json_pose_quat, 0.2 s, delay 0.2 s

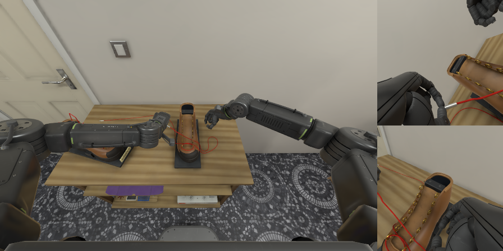R 545 -82 215, -29 45 -85, 96 20 -22, 6, tips 15 26 90, 15 53 92, 5 36 62, -8 34 55, -18 33 50. L 549 107 219, 39 10 -91, -89 29 -35, 0, tips 15 -32 91, 17 -44 92, 5 -37 54, -9 -35 48, -18 -34 44. Base. Head 0 50. Camera 132 0 714, 64 0 -77, 0 -100 0
{"right": {"position": [0.545, -0.082, 0.215], "rotation": [0.265, -0.628, -0.727, -0.079], "gripper": 0.006, "thumb": [0.015, 0.026, 0.090], "index": [0.015, 0.053, 0.092], "middle": [0.005, 0.036, 0.062], "ring": [-0.008, 0.034, 0.055], "little": [-0.018, 0.033, 0.050]}, "left": {"position": [0.549, 0.107, 0.219], "rotation": [0.190, -0.590, 0.781, -0.080], "gripper": 0.000, "thumb": [0.015, -0.032, 0.091], "index": [0.017, -0.044, 0.092], "middle": [0.005, -0.037, 0.054], "ring": [-0.009, -0.035, 0.048], "little": [-0.018, -0.034, 0.044]}, "base": [0.000, 0.000, 0.000], "head": [0.001, 0.874]}

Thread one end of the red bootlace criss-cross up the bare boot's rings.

{"right": {"position": [0.552, -0.078, 0.251], "rotation": [0.319, -0.565, -0.754, -0.104], "thumb": [0.014, 0.026, 0.090], "little": [-0.018, 0.033, 0.049]}, "left": {"position": [0.575, 0.180, 0.299], "rotation": [0.240, -0.489, 0.827, -0.137], "thumb": [0.016, -0.036, 0.088], "index": [0.017, -0.038, 0.089], "middle": [0.005, -0.037, 0.055], "ring": [-0.009, -0.036, 0.048]}, "head": [-0.001, 0.873]}
